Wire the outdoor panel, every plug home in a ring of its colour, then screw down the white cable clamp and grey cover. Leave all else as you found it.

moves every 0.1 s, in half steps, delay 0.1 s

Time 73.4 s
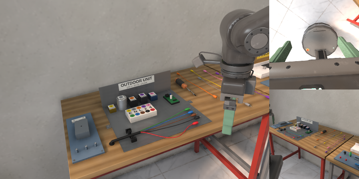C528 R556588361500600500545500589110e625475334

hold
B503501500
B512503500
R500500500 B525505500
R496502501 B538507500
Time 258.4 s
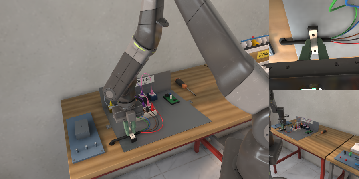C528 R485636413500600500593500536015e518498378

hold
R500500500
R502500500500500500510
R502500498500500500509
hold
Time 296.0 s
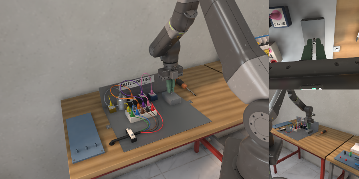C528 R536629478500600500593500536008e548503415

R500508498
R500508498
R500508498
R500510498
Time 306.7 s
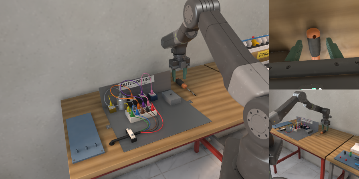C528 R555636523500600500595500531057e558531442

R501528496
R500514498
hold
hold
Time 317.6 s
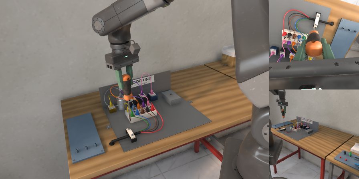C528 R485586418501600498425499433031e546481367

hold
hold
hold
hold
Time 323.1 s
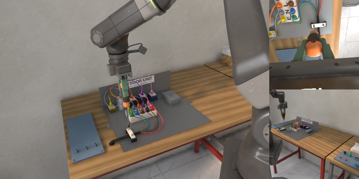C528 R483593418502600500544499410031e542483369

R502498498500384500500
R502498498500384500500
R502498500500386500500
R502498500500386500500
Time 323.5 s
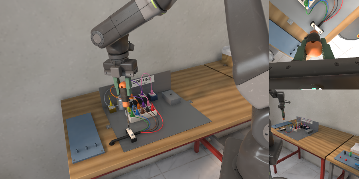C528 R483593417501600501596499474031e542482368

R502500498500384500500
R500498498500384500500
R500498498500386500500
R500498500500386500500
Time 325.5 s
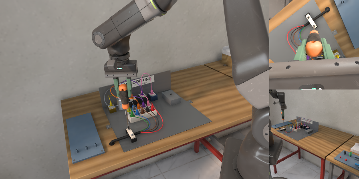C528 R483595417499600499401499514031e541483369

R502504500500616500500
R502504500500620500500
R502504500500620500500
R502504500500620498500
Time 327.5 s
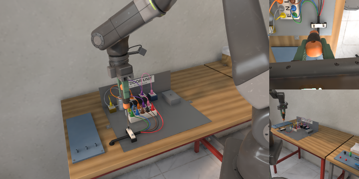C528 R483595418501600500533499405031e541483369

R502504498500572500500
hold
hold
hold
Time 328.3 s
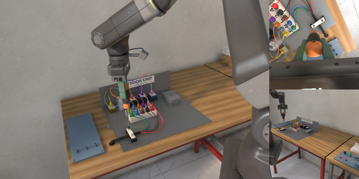C528 R483594417501600499489499401031e541483369

R500498498500388500500
R502498498500386500500
R502498498500386500500
R502498498500384500500
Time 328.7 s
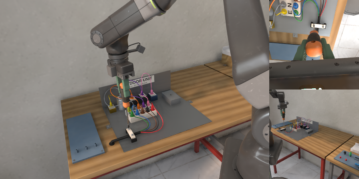C528 R483593417501600500561499421031e542483369

R500498498500384500500
R502498500500386500500
R502498500500386500500
R502498498500384500500
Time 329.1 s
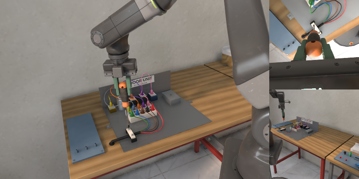C528 R483593417501600501599499484031e542482368

R500498498500384500500
R500500498500384500500
R502500500500386500500
R502498498500386500500
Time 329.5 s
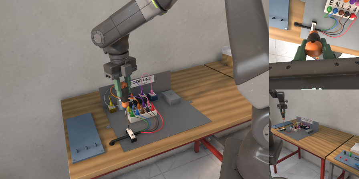C528 R483593417500600501570499572031e542482368

R502498498500384500500
R500498498502384500500
R500498500500386502500
R502498498500386500500
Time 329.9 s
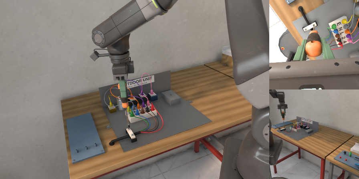C528 R483594418499600501492499600031e542482368

R502498498500384500500
R502500498500384500500
R502508500500384500500
R502514498500392500500
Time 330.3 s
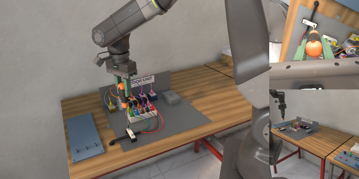C528 R483594417499600499420500560031e542482369

R502510498500432500500
hold
R502504498500496500500
hold
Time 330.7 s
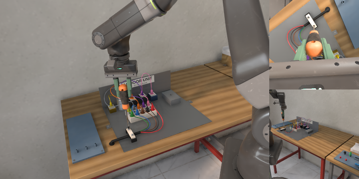C528 R483595417499600499401499512031e541483369

hold
R502504498500550500500
R502504498500598500500
R502504500500618500500
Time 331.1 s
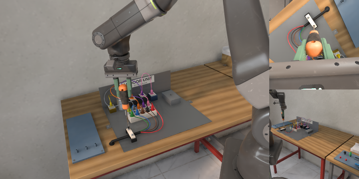C528 R483595417499600499403499524031e541483369

R500504500500620500500
R500504500500620500500
R502504500500620500500
R502504500500622500500
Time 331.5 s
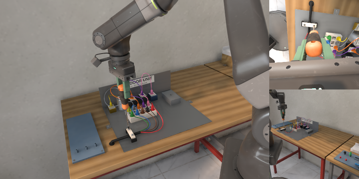C528 R483595417499600500455500589031e542483369

R502504500500622500500
R502504500500620500500
R502504498502620500500
R502504498502620498500
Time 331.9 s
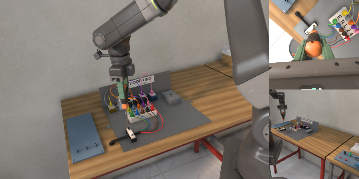C528 R483595418499600500540500592031e542483369

R502504500500620498500
R502504500500620500500
R502504500500622500500
R502504498500622498500
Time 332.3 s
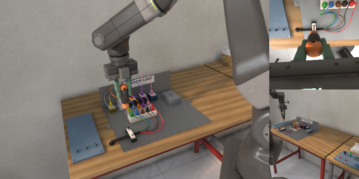C528 R483595418500600501596500529031e541483369

R502504498500620498500
R502504498500620500500
R502504498500620500500
R502504498500620500500
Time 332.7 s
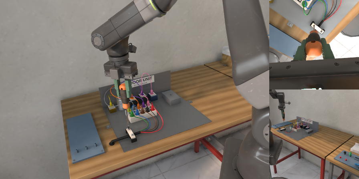C528 R483595417501600501583500445031e541483369

R502504498500620498500
R502504498500622500500
R502504498500614500500
R502504498500572500500
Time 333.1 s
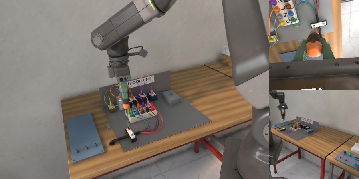C528 R483595417501600500511499401031e541483369

R502504498500528500500
hold
hold
R502496500500490498500
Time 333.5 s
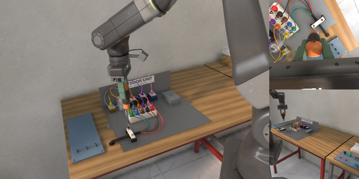C528 R483595417501600499480499402031e541483369

R502488500500472498500
R502486498500438500500
R502492498500406500500
R502498498500388500500
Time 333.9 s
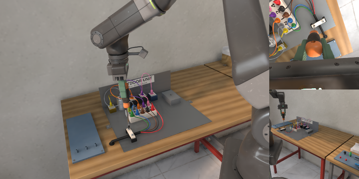C528 R483594418501600500504499400031e541483369

R500498498500384500500
R500498498500384500500
R502498500500386500500
R502498500500386500500
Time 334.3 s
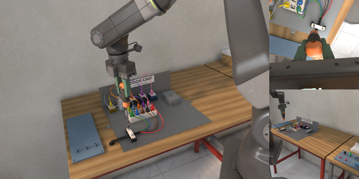C528 R483594417501600501577499436031e542482368

R502498498500384500500
R502498498500384500500
R500498498500386500500
R500498500500386500500
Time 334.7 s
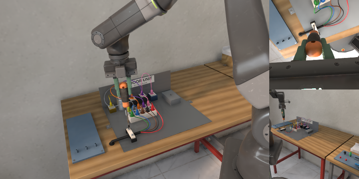C528 R483594418500600501599499516031e542482368

R502498498500384500500
R502498498500384500500
R502498498500386500500
R500500500500386500500
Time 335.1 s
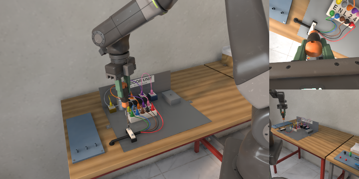C528 R483593417499600501553500585031e542482368

R500500500502384500500
R502498498502384500500
R502496498500384500500
R502498498500386500500
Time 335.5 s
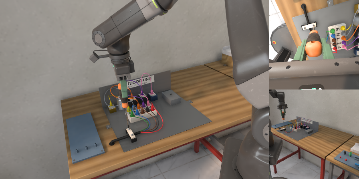C528 R483594418499600501471499596031e542482368

R500500498500386500500
R502508498500384500500
R502514498500392500500
R502510498500432500500
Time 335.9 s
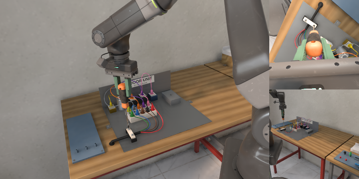C528 R483594417499600499409500541031e542483369

R502504498
R502504500500496500500
hold
hold
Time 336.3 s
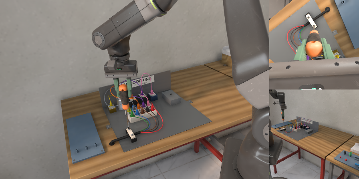C528 R483595417499600499401499512031e541483369

R502504498500550500500
R502504498500598500500
R500504498500618500500
R500504500500620500500
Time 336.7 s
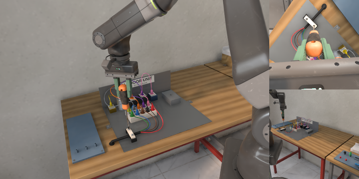C528 R483595417499600499410499544031e541483369

R500504500500620500500
R502504500500620500500
R502504498502620500500
R502504498502620500500
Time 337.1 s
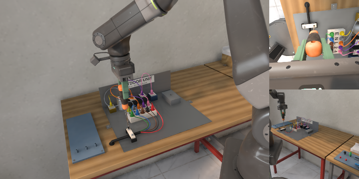C528 R483595417499600500476500597031e541483369

R502504500500620500500
R502504500500622500500
R502504500500622500500
R502504500500620500500
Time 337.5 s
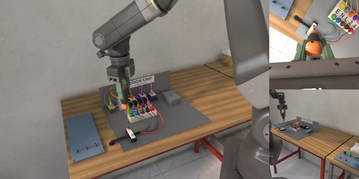C528 R483595417499600501559500581031e541483369

R502504500500620500500
R502504498500620498500
R502504498500620498500
R502504498500620498500
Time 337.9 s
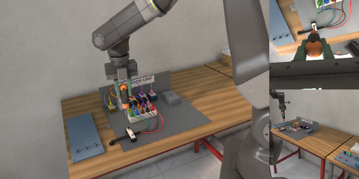C528 R483595418500600501600500507031e541483369

R502504498500622500500
R502504498500622500500
R502504498500620500500
R502504498500620500500
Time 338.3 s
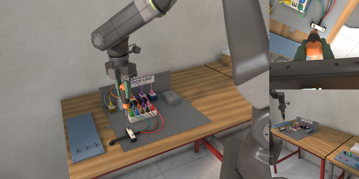C528 R483595417501600500569500428031e541483369

R502504498500620500500
R502504498500612500500
R502504498500572500500
R502504498500530500500
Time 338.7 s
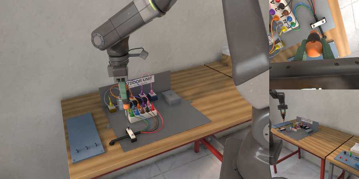C528 R483595417501600499492499400031e541483369

hold
hold
R502494498500490500500
R502488498500472498500
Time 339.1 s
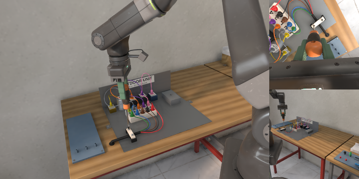C528 R483595417501600499480499402031e541483369

R502488500500438498500
R500492500500404500500
R500496498500388500500
R502498498500386500500
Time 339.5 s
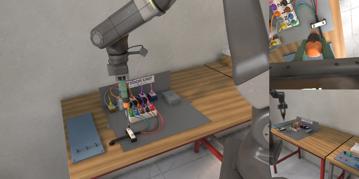C528 R483594418502600500523500403031e541483369

R502500498500386500500
R502498500500384500500
R502498498500384500500
R502498498500384500500
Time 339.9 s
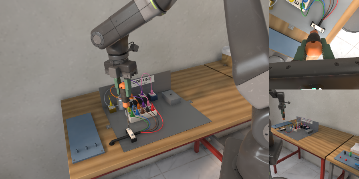C528 R483594418501600501589500454031e542482368

R502498498500386500500
R500498500500386500500
R500498500500384500500
R500498498500384500500
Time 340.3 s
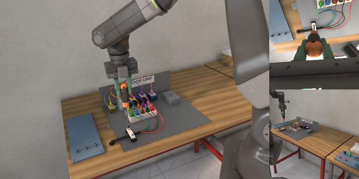C528 R483594418500600501593500536031e542482368

R502498498500386500500
R502498498500386500500
R502498498500384500500
R502498498502384500500
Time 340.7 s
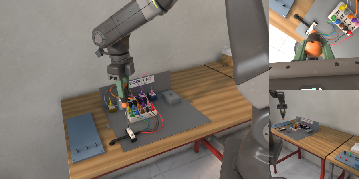C528 R483594417499600501534500594031e542482368

R502498500502384500500
R500500500500384500500
R500500498500386500500
R502500498500386500500
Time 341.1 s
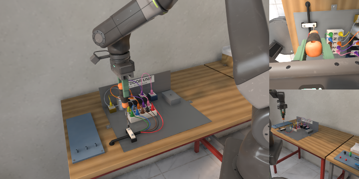C528 R483594418499600500451500587031e542482369

R502506498500384500500
R502514498500392500500
R502510498502432500500
hold
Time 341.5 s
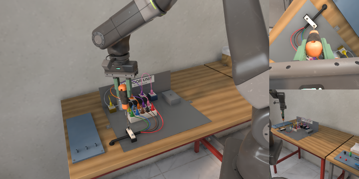C528 R483595417499600499403500523031e541483369

R502504500500496500500
hold
hold
R502504498500550500500
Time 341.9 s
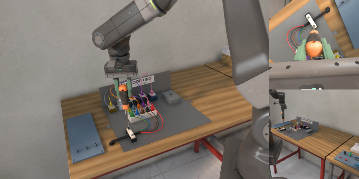C528 R483595418499600498401499511031e541483369

R502504498500598500500
R500504498500618500500
R500504500500620500500
R500504500500620500500
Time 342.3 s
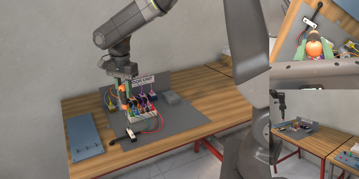C528 R483595417499600499422499562031e541483369

R502504500500620500500
R502504500502620500500
R502504500502622500500
R502504500500622500500
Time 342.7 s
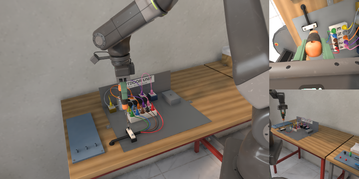C528 R483595417499600500497500600031e541483369

R502504500500620500500
R502504498500620498500
R502504498500616498500
R502504498500588500500
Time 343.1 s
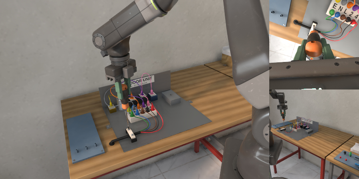C528 R483595418499600501575500566031e541483369

R502504498500558500500
R502504498500544498500
R502504498500542498500
R502504498500542500500
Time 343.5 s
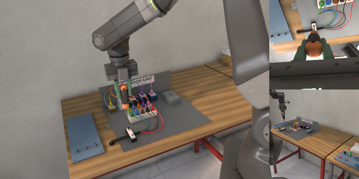C528 R483595417500600501597500522031e541483369

R504504499500542500500
R502504498500540500500
R502504498500540498500
R502504498500542498500
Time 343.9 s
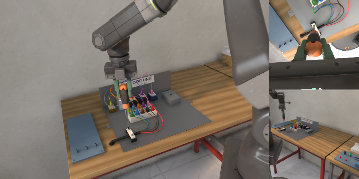C528 R483595417500600501600500493031e541483369

R502504498500542500500
R502504500500542500500
R502504500500540498500
R502504498500540498500
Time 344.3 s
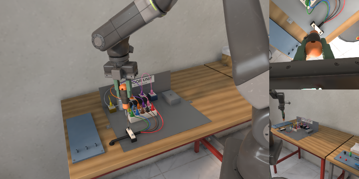C528 R483595418500600501594500465031e541483369

R502504498500542500500
R502504498500542500500
R502504498500540500500
R502504498500540498500
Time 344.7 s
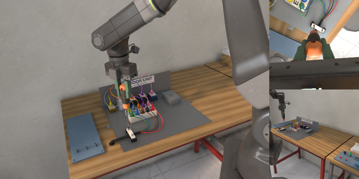C528 R483595418501600500580500439031e541483369

R502504498500546500500
R502504498500574500500
R502504498500604500500
R502504498500618500500
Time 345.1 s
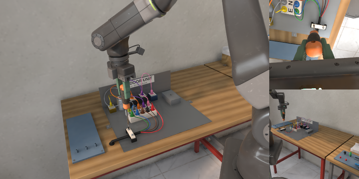C528 R483596417501600500551500414031e541483369

R502504498500612500500
R502504498500572500500
hold
hold
